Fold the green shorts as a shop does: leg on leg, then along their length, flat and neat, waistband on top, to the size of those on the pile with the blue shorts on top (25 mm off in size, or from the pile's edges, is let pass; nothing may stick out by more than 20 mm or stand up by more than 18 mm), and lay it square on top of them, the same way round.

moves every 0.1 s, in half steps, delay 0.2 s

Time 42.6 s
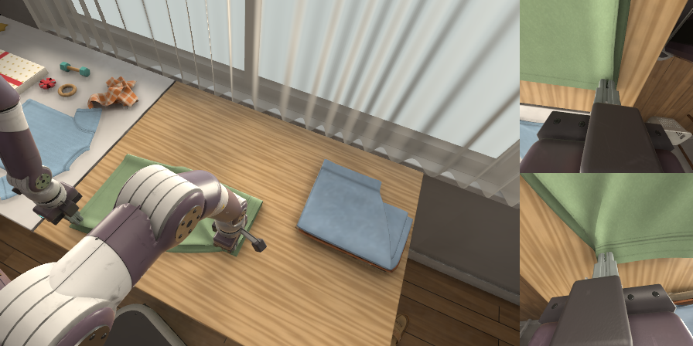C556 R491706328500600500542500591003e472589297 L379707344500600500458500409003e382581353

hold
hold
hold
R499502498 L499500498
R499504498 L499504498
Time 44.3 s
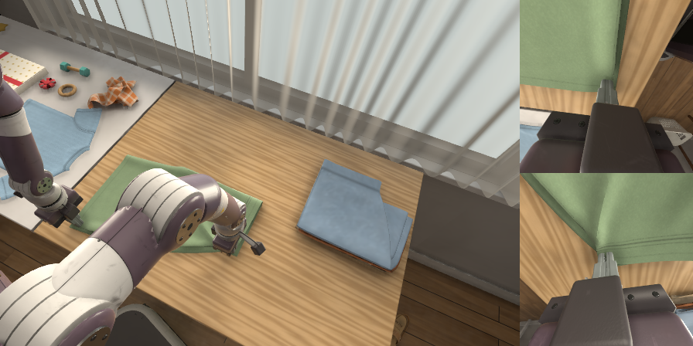C556 R490709327500600500542500591003e472591297 L379710343500600500458500409000e382584353

hold
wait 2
R499494498 L500494500
R499484498 L500484500
R499476498 L502478499
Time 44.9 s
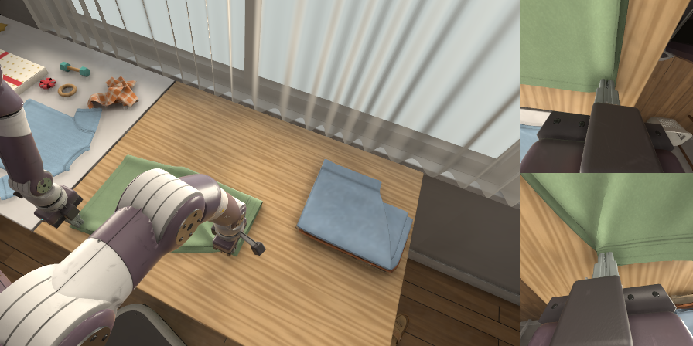C556 R490709327500600500542500591003e472591297 L378709343500600500458500409002e383584353

R498472496 L502472499
R496470497 L504470503
R495470498500500500505 L504470504500500500506
R494468501 L507468505
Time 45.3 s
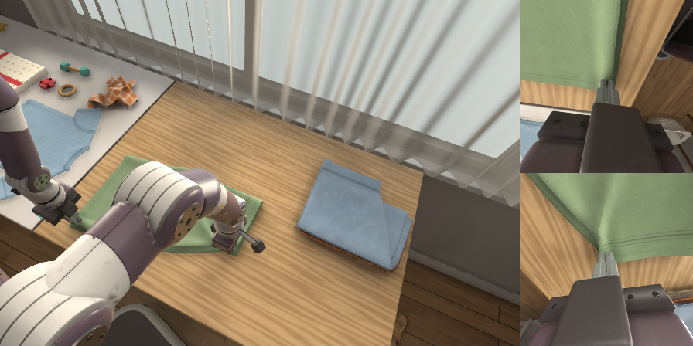C556 R490704327500600500542500591003e472587297 L379705343500600500458500409002e382579353

R493468499498502501506 L509466509500502500505
R490468498498504501500 L510468511500504500500
R486466498500506500506 L513468513500506500506
R484468499500514500500 L517468516500514500500
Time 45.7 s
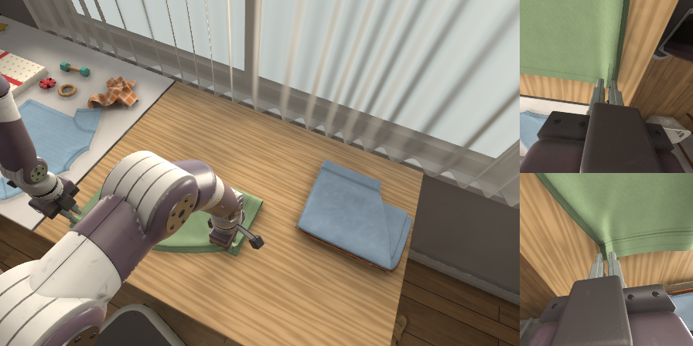C556 R489698327500600500542500591011e471581297 L380699345500600501458500409011e383572351

R482468500500520500506 L521468519500520500506
R478470500501524502500 L523470520497524499500
R478474500501524502500 L524472521499524498500
R486484498498514501500 L513482513500516500500
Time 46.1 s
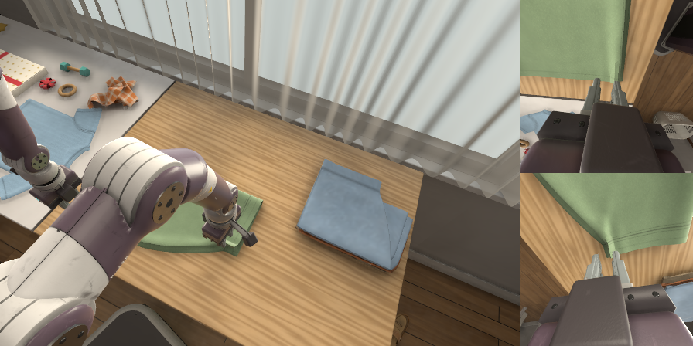C556 R486692327500600500549500587023e468574297 L383693348500600501451500413023e384565349

hold
R499498498500500500500 L500498500
hold
hold
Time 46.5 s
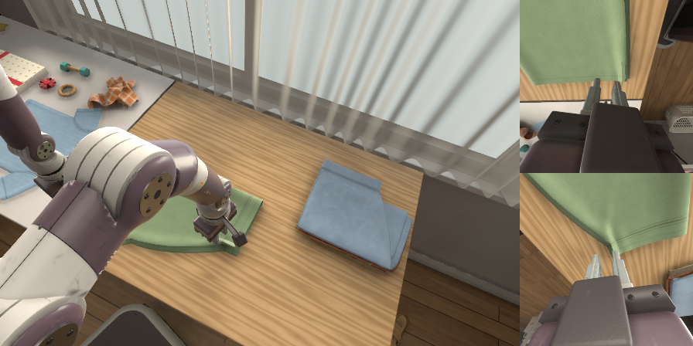C556 R483688328500600500560500580023e466570297 L387688352500600500439500420023e385561347

R492496497500504500505 L509496504500504500505
R484492499500508500504 L518494513500508500504
R478490500500512500500 L525492519500510500500
R476490501500514500508e493496504 L529490521500512500504e511498490
